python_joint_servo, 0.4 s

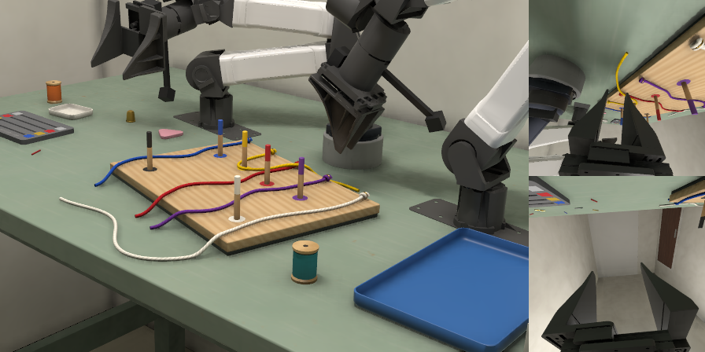R joints -48 -81 167 22 32 -23, 266 -324 131, 97 21 -16, -23 97 -13, 75. L joints 81 -30 141 40 94 3, 103 83 69, 14 -48 -87, 97 23 3, 28. Camera 954 884 433, -61 -71 -34, -76 65 2
right.servo_j([-0.830, -1.416, 2.915, 0.378, 0.552, -0.396])
right.gripper.move(0.075)
left.servo_j([1.419, -0.526, 2.457, 0.691, 1.640, 0.055])
left.gripper.move(0.028)

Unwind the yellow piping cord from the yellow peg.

left.servo_j([1.456, -0.556, 2.536, 0.635, 1.734, 0.260])
